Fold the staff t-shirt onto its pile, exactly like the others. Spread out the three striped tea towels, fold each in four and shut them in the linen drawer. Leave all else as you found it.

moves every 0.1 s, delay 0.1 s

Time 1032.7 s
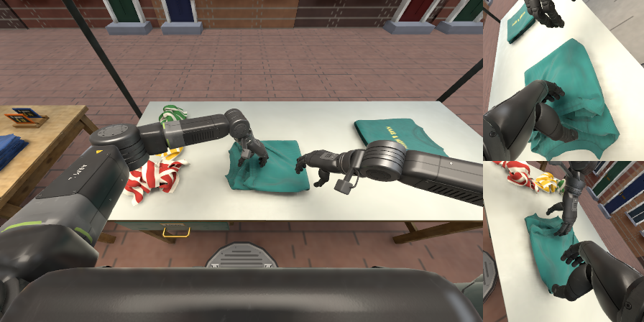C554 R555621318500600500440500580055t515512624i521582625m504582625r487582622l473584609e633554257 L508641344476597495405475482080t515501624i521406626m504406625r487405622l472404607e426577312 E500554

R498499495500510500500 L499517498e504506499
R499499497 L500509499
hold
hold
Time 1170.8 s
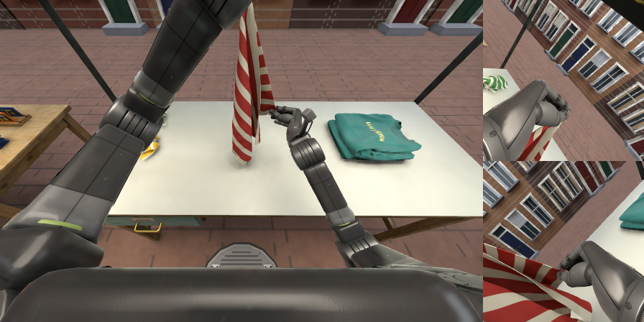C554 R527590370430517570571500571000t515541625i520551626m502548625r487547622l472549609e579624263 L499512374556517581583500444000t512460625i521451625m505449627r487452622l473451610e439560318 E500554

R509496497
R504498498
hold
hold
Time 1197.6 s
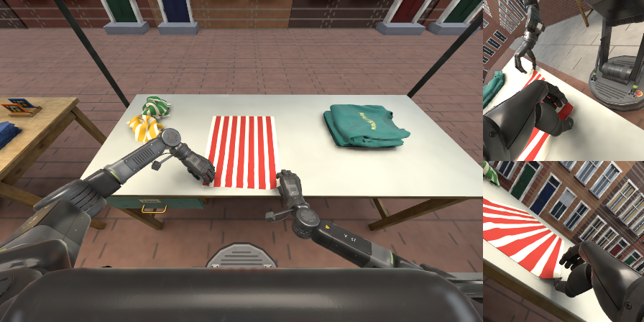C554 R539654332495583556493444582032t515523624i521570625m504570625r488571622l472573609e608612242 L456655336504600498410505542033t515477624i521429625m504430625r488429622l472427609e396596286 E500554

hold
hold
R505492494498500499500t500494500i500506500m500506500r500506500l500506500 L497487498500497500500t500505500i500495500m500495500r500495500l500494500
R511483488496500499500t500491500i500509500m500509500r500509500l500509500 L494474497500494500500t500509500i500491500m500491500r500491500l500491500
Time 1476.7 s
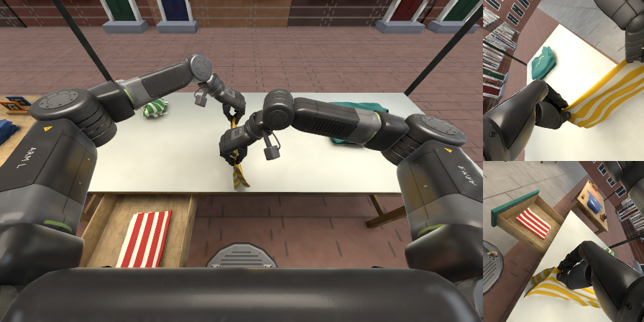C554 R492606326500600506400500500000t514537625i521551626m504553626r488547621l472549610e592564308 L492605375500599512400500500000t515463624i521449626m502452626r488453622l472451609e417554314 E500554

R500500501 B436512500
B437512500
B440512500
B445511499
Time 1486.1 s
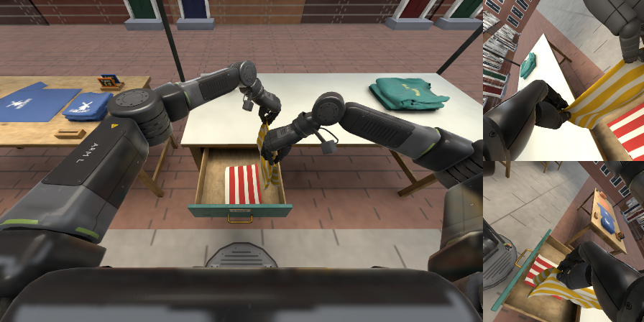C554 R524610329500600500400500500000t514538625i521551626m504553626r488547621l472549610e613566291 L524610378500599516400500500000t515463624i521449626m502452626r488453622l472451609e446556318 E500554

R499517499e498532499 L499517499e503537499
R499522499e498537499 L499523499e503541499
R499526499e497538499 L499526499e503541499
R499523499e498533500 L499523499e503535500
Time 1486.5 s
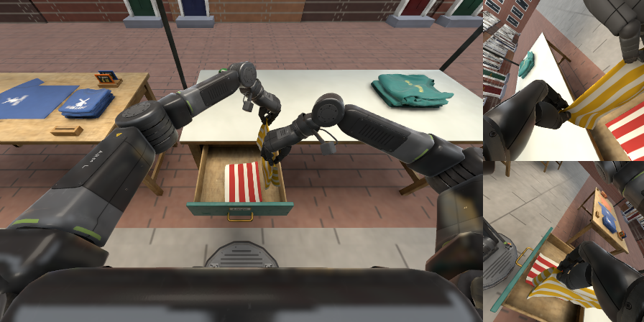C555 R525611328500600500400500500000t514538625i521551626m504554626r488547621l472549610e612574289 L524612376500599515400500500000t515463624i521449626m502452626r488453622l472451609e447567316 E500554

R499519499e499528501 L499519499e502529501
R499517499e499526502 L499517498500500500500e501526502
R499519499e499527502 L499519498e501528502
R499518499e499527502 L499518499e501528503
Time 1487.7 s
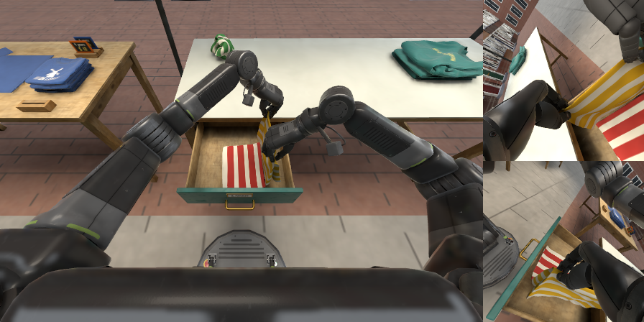C559 R525609318500600500400500500000t514538625i521551626m504553626r488547621l472549610e611582282 L524609367500599515400500499000t515463624i521449626m502452626r488453622l472451609e446577309 E500554

R499500498e499511502
hold
hold
hold
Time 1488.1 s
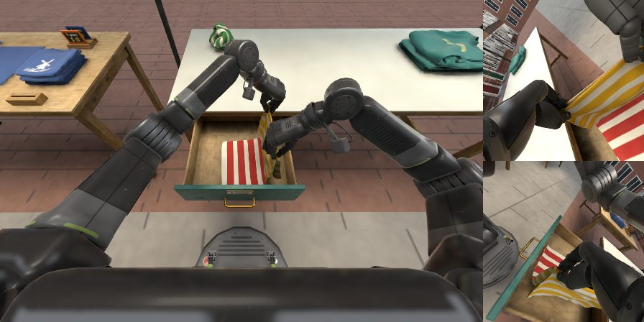C560 R525606316500600500400500500000t514538625i521551626m504553626r488547621l472549610e611581281 L524606365500599515400500500000t515463624i521449626m502452626r488453622l472451609e447577308 E500554

hold
hold
hold
hold
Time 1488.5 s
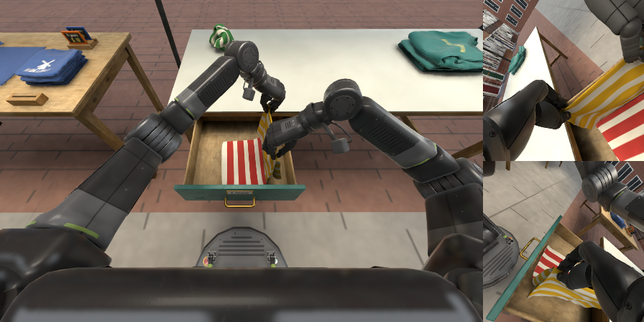C560 R525607316500600500400500500000t514538625i521551626m504553626r488547621l472549610e611581281 L524607365500599515400500500000t515463624i521449626m502452626r488453622l472451609e447577308 E500554

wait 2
L499499499
hold
R500502500 L500502499
R500506500 L500507499501500500500
R500511500 L501513499
R500513499 L500515499
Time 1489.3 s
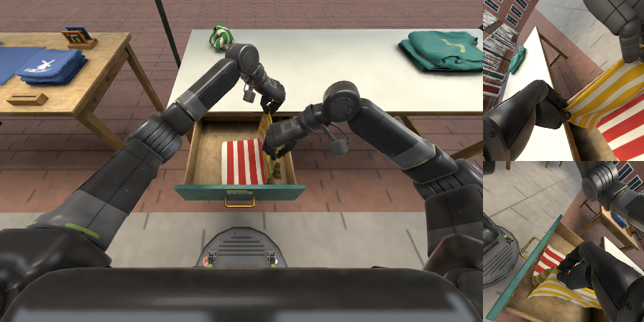C560 R525608317500600500400500500000t514538625i521551626m504553626r488547621l472549610e611581280 L525609365500599516400500499000t515463624i521449626m502452626r488453622l472451609e447577308 E500554

R500512499501499500500 L499514499
R498510500 L498511499
R493508500500500500500 L493509499
R488506499 L487507499
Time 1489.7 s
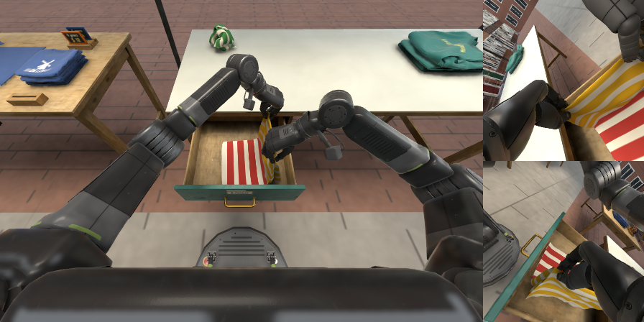C560 R525614317500600500400500499000t514538625i521551626m504554626r488547621l472549610e611584279 L524615365500599516400500500000t515463624i521449626m502452626r488453622l472451609e447580306 E500554

R483505499 L482506499
R480506499 L481505499
R480505499 L481505499
R482506499501500499500 L482505499
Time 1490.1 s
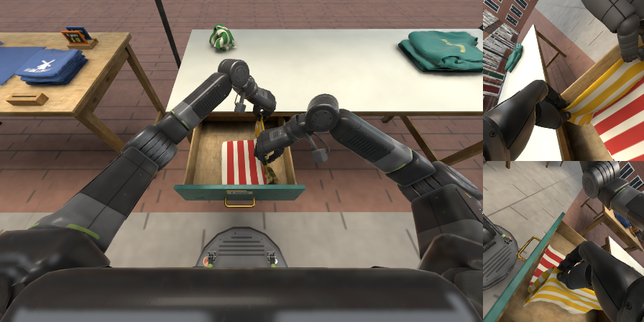C560 R518617317500600500400500499000t514538625i521551626m504554626r488547621l472549610e607586282 L518618365500599516400500500000t515463624i521449626m502452626r488453622l472451609e442583305 E500554

R484507499 L483506499500500499500
R484507499500500499500 L484507499500500498500
R484507499500500498500 L484507499
R484507499 L484508499500500498500
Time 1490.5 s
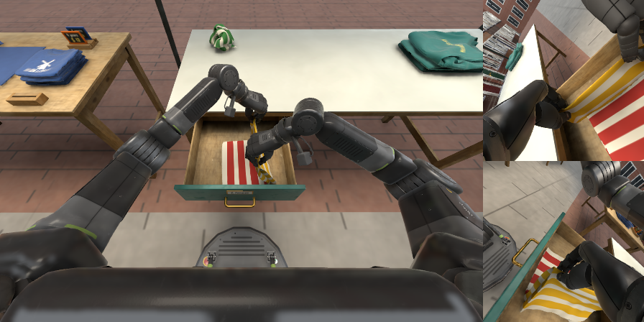C560 R511620317502600500400502499000t514538625i521551626m504553626r488547621l472549610e600589286 L510621365502599516400502499000t515463624i521449626m502452626r488453622l472451609e435587303 E500554

R484508499500500498500 L485508499
R485509499500500498500 L485509500500501498500
R486508499500500498500 L486508499
R486509499500500498500 L485509499500500498500
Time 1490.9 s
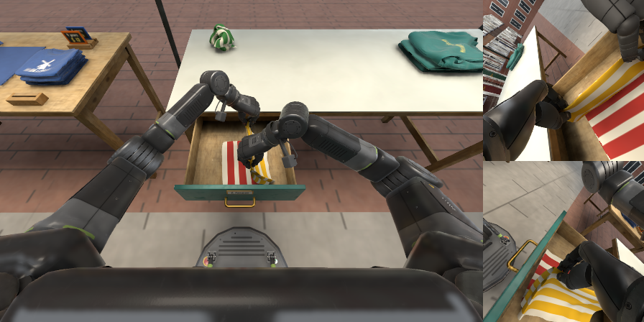C560 R505624317504600500400504499000t514538625i521551626m504553626r488547621l472549610e596591288 L505625365504599516400504500000t515463624i521449626m502452626r488453622l472451609e432589301 E500554

R486510499 L486509499500500498500
R486510499501500498500 L486510499500500498500
R486510499 L486510499500500498500
R487510499500500498500 L487510499500501498500
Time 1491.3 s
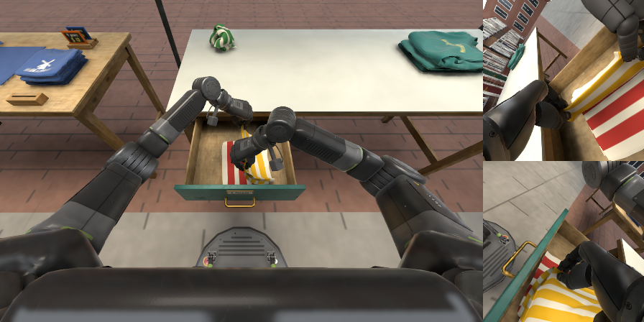C560 R499629317508600500400508499000t514538625i521551626m504553626r488547621l472549610e589594290 L499630365507598516400508500000t515463624i521449626m502452626r488453622l472451609e427593298 E500554

R487510498500500498500 L487510500500501498500
R488511499 L487510499
R488511499500500499500 L488510499500500498500
R488511499500500498500 L488509499
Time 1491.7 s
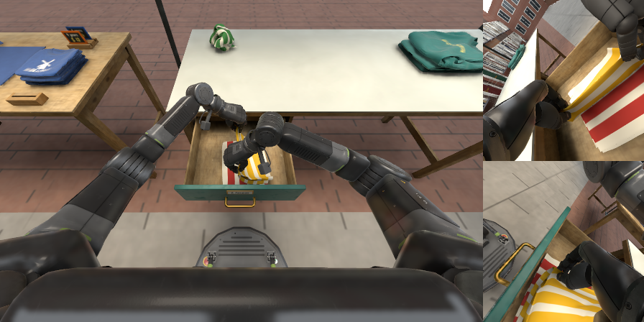C560 R494634317510599500401510499000t514538625i521551626m504553626r488547621l472549610e584596292 L494634365510598516401510501000t515463624i521449626m502452626r488453622l472451609e424595296 E500554

R488511499 L488510499500500498500
R489512499501500498500 L488511499
R489512499 L489511500500500499500
R488512499500500499500 L489511499500500498500
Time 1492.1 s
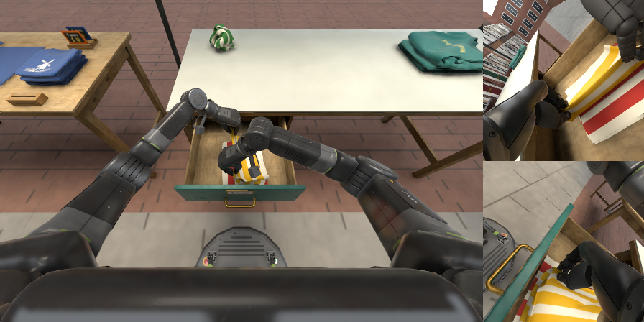C560 R489639316513599500401513499000t514538625i521551626m504553626r488547621l472549610e579598292 L489639365512598516401512501000t515463624i521449626m502452626r488453622l472451609e422597294 E500554

R488512499500500498500 L489511499500501498500
R489512499500500497500 L488511499500501498500
R489512499500500497500 L489511499500500498500
R489511499500500498500 L489512499500500497500
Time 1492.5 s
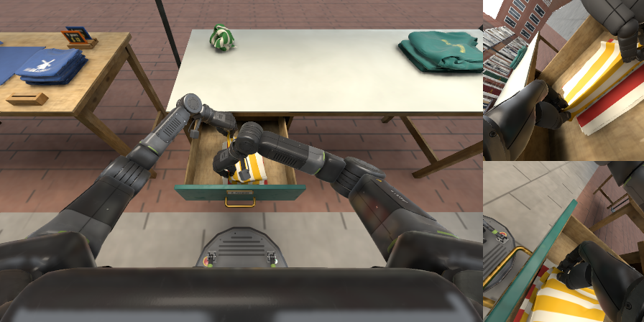C560 R485644317516599500401516499000t514538625i521551626m504553626r488547621l472549610e574599293 L485643365515598516401515502000t515463624i521449626m502452626r488453622l472451609e421599292 E500554

R489511499501500498500 L489512500500501497500
R489512499501500497500 L489511500500501497500
R490511499 L491510499
R493508499500500498500 L493508499501500499500
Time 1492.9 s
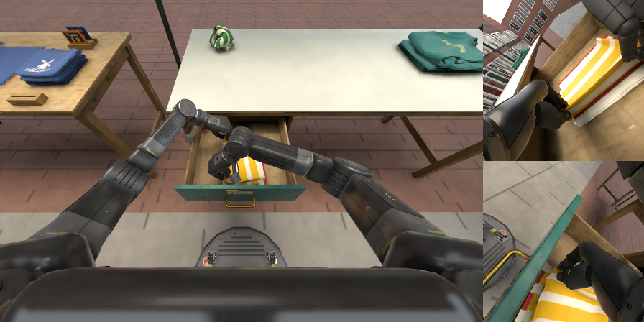C560 R481649316520598500402520499000t514538625i521551626m504553626r488547621l472549610e568600293 L481649365520597515402519503000t516463624i521449626m502452626r488453622l472451609e420600290 E500554

R497504499 L496504499501500499500
hold
hold
hold
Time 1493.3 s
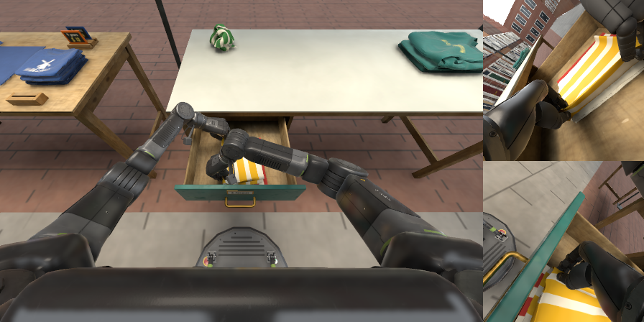C560 R479651316521598500402521499000t514538625i521551626m504553626r488547621l472549610e566601294 L479651365521597516402521503000t516463624i521449626m502452626r488453622l472451609e420601289 E500554

hold
hold
R501499500 L502499500
hold
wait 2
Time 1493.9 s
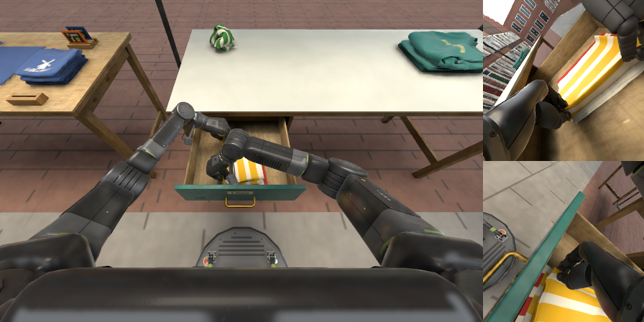C560 R479651317521598500402521499000t514538625i521551626m504553626r488547621l472549610e566601293 L479651365521597516402520503000t516463624i521449626m502452626r488453622l472451609e420601290 E500554

Rt505531485i498482492m501490495l500501500 L500498499t503469486i498519492m503509495r500499500l500499500
R500499499t503518492i499493497m500498497r499508501l499507501 L499498499t502482492i500508496m502500498r499493501l499494501
R499499499t502497498i500511500m500511499r499520502l498520501 L498499499t500503499i500490501m500484501r499484501l498481501
R498499499t501485500i499519500m500518500r499521501l501521500 Lt499514500i500481500m500478499r499475502l499479500
R498499499t501482501i500518500m500516500r501515500l501514499 L498499499t499518500i499483499m501480499r500482500l501486499
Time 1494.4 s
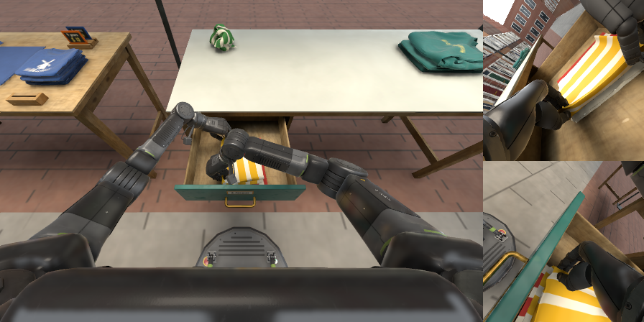C560 R479651317521598500402521499012t515535623i521560626m504563625r487564623l471566611e565601294 L479651365521597516402520503011t516465624i522440626m503438626r486438623l471435610e420601290 E500554

R498498499t500486501i500513499m500509500r501508499l502506499 L498499499t499514501i499487499m501490499r501491499l501493499
R498498499t500495500i500504499m500502499l501504499 L498499499t500505500i499495499l501496499
R498499500 L498499499i500499500l501497500
R498499500m500499500 L498498499t500499500
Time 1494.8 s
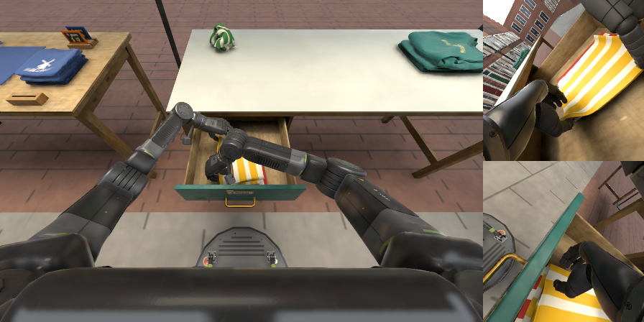C560 R478651317521598500402521499035t515522624i521572625m504572625r488572622l473573609e565601294 L478651365521597516402520503035t515479624i521428625m504428625r487429622l472427609e420601289 E500554

R498499499 L498498499
hold
R499499499 L499499499
hold
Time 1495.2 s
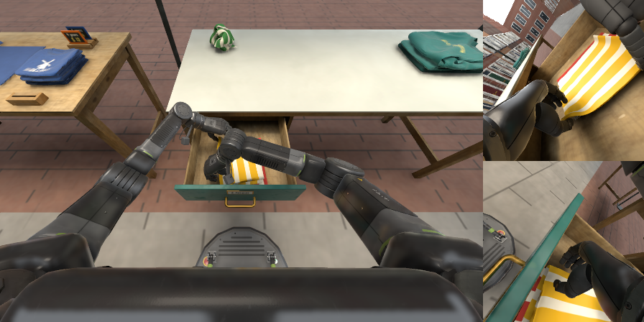C560 R477651317521598500402521499035t515522624i521572625m504571625r488572622l473574609e564601294 L477651365521597516402520503034t515478624i521429625m504428625r487429622l473426609e419601289 E500554

hold
hold
R497494499 L497494499
R494488499 L494488499
R493481499500500501500 L493481500
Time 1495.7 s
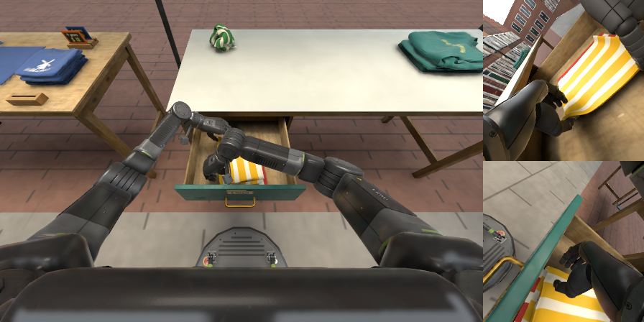C560 R476649317521598500402521499035t515522624i521572625m504571625r488572622l473574609e562600295 L475649365520597516402520503034t515478624i521429625m504428625r487429622l473426609e417601289 E500554

R496478499500500502500 L495477500500500501500
R499475500500500502500 L498474499500499503500e489490504
R502474501500500503500 L500473498500499503500
R502473501500500503500 L501473498500500503500
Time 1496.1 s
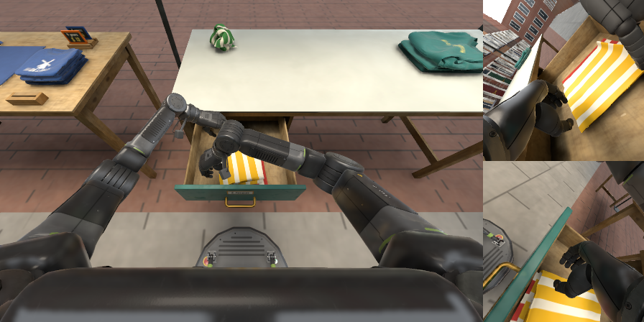C560 R474640317519598500402519499035t515522624i521572625m504571625r488572622l473574609e562598296 L474640365518597516402518502034t515478624i521429625m504428625r487429622l473426609e414598289 E500554

R503474501500500503500 L501474498500500503500
R504475501500501504500e508491505 L500476498499498503500
R505477500500503505500 L499477498499497502500
R507478501501505505500 L499478498499496500500
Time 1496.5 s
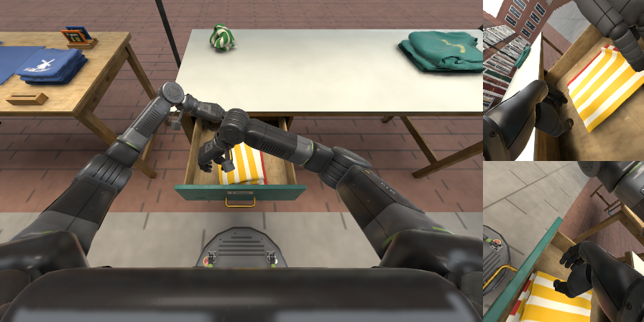C560 R475630317513599500401513500035t515522624i521572625m504571625r488572622l473574609e565595298 L473630364514598516401514500034t515478624i521429625m504428625r487429622l473426609e411595291 E500554

R509478501501506505500 L499478498499495499500
R513479501500506505500 L497478497499494499500
R515480501500505505500 L496479497499494499500
R517481500501505505500 L496480497499494499500
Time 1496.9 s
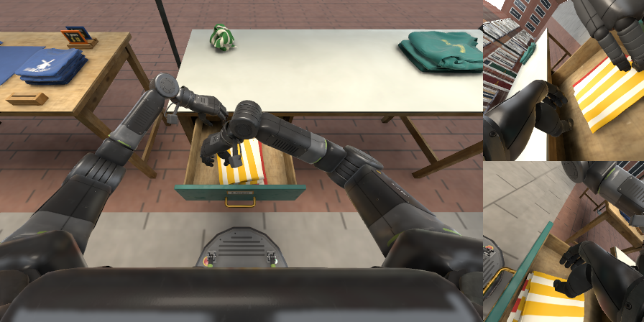C560 R479622318506600500401506509035t515522624i521572625m504571625r488572622l473574609e571594298 L472622364514598515401515492034t515478624i521429625m504428625r487429622l473426609e408593291 E500554

R519481500501506505500 L496481497499494500500
R522482501500506505500 L496482497499494500500
R524483501500506505500 L495482497499494499500
R526484501501506505500 L494483496499494499500
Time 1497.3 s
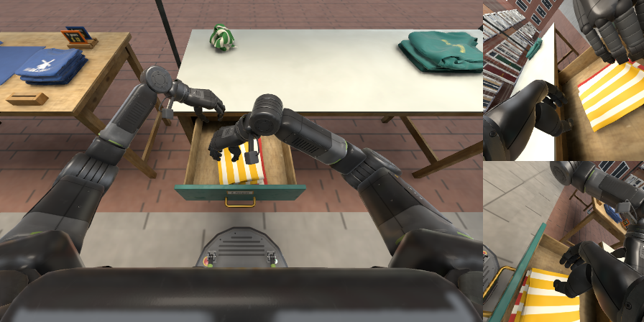C560 R487614319498600501401498517035t515522624i521572625m504571625r488572622l473574609e580593295 L470614363513598515403516484034t515478624i521429625m504428625r487429622l473426609e405591290 E500554

R526485500501505504500 L494485496499495499500
R522488500500504503500 L495488496499496499500
R516492501500503503500 L496491497499497500500
R509496500500502502500 L498495498499498500500
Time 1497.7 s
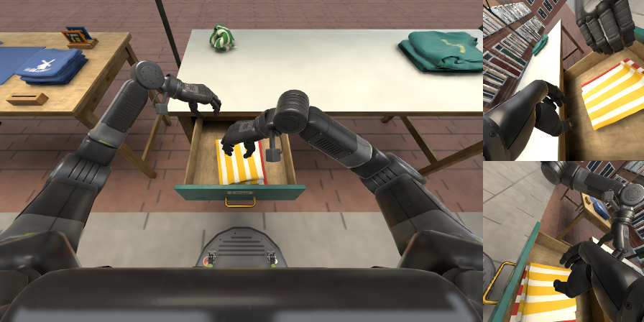C560 R497608319492600502403492524035t515522624i521572625m504571625r488572622l473574609e592592290 L468608362513598515404516476034t515478624i521429625m504428625r487429622l473426609e401589289 E500554

hold
hold
hold
R500497499 L500497499
R500491499e499492499 L500491499e502493499
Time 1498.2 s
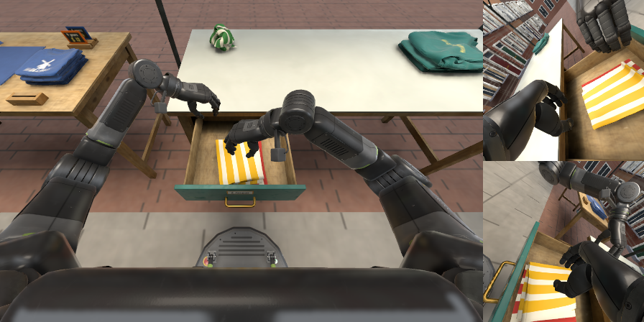C560 R498608319491600502404491525035t515522624i521572625m504571625r488572622l473574609e593592290 L467608361513598514405516475034t515478624i521429625m504428625r487429622l473426609e401589289 E500554

R500484499e499483497 L501483499501500500500e504485498
R500477499501500500500e499477495 L501476499e506479497
R500474498e498475496 L501474498e507477498
R500471499e498473497 L500471499e507476499
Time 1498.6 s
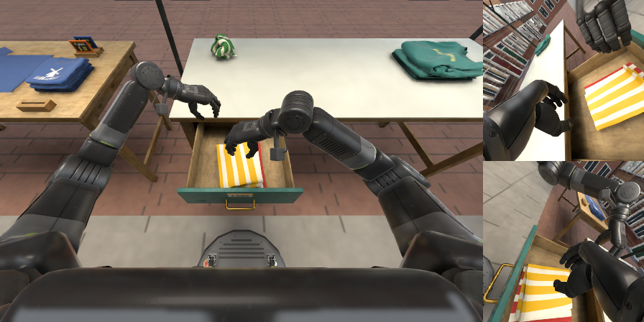C558 R498608323492600503404491525035t515522624i521572625m504571625r488572622l473574609e592592292 L467607365513598515405517476034t515478624i521429625m504428625r487429622l473426609e403590292 E500554

R501475499e499475497 L500475500e506477499
R501478499e499477496 L500478500e505478498
R501479499e499478496 L501479499e505479498
R500480499e499478496 L500479499e505479498
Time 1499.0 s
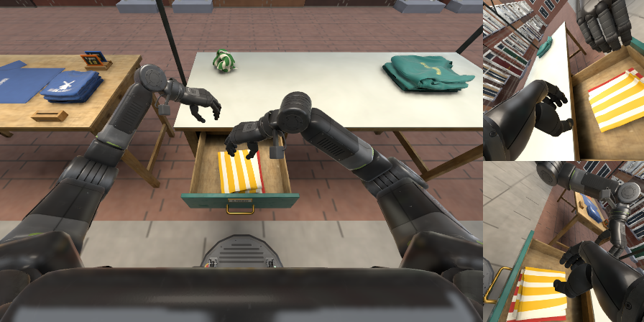C556 R498607327492600503404491525035t515522624i521572625m504571625r488572622l473574609e592591295 L467607369513598515405517475034t515478624i521429625m504428625r487429622l473426609e405590295 E500554

R500481499e499479496 L500481499e505479498
R500479499e498479497 L500479499e505479498
R500478500e498478497 L501478499e505479499
R501478500e499478497 L501479499e505479499
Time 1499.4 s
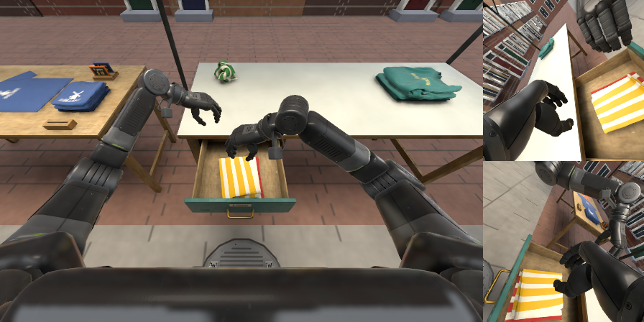C555 R498608330492600503404491525035t515522624i521572625m504571625r488572622l473574609e591593296 L467608372513598515405517475034t515478624i521429625m504428625r487429622l473426609e406592297 E500554

R501479499e499478497 L500479499e504479499
R500481499e499480497 L500481499e504480499
R500486499499500500500e499483496 L500486499e505483498
R500492499 L501492499e505491499
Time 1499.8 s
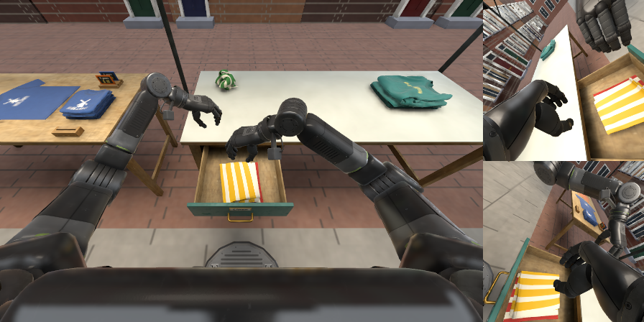C554 R498611332492600502404491525035t515522624i521572625m504571625r488572622l473574609e591593297 L467611374513598515404517475034t515478624i521429625m504428625r487429622l473426609e408592298 E500554

L501497499
hold
L500498499500500500500
hold
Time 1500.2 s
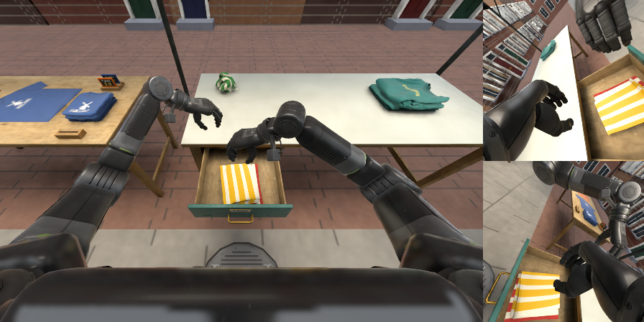C554 R498611332492600502404491525035t515522624i521572625m504571625r488572622l473574609e591593296 L468612374513598515404517476034t515478624i521429625m504428625r487429622l473426609e409593297 E500554

L500498499
L500498499 B500499500
B501494500
B503486500
B505477500
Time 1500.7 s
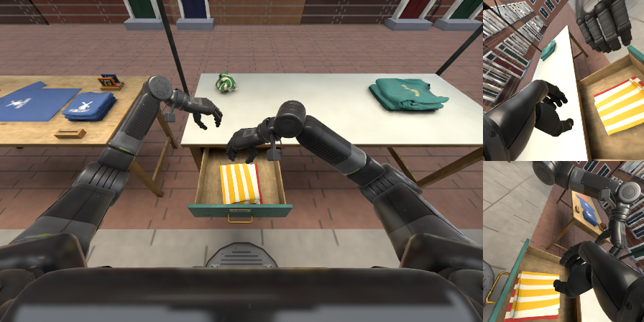C554 R498611332492600502404492525035t515522624i521572625m504571625r488572622l473574609e593593297 L468612374514598515405517476034t515478624i521429625m504428625r487429622l473426609e411593298 E500554

B507468501
B508460501
B509454500
B510448500
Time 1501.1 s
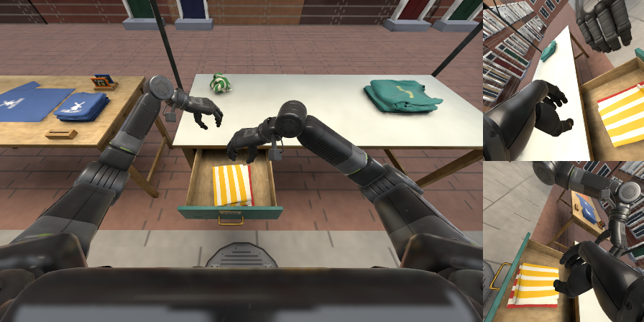C554 R498611332492600502404491525035t515522624i521572625m504571625r488572622l473574609e594593296 L468612374513598514404517476034t515478624i521429625m504428625r487429622l473426609e413593298 E500554

B512443501
R501499499 B513439501
B513437501
B513435501
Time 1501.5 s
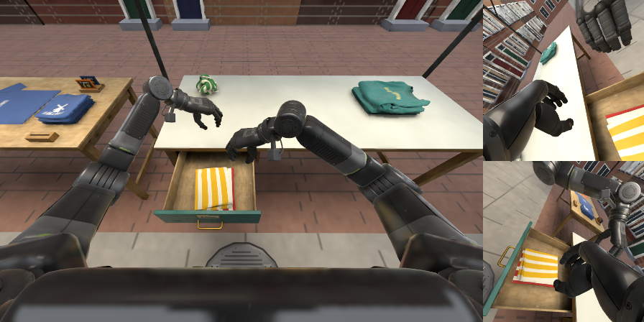C554 R498611332492600502404491525035t515522624i521572625m504571625r488572622l473574609e591593296 L468611374513598515404517476034t515478624i521429625m504428625r487429622l473426609e410593298 E500554

B513436501
B513436501
B512439501
B512441500
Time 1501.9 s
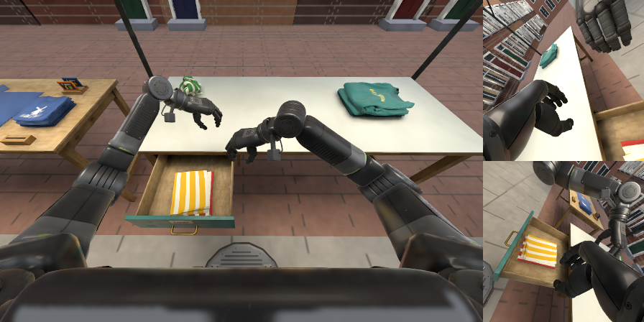C554 R498611332491600502404491525035t515522624i521572625m504571625r488572622l473574609e590593296 L467611374513598515404517476034t515478624i521429625m504428625r487429622l473426609e409593297 E500554

B511447500
B510453501
B508460501
B507467500
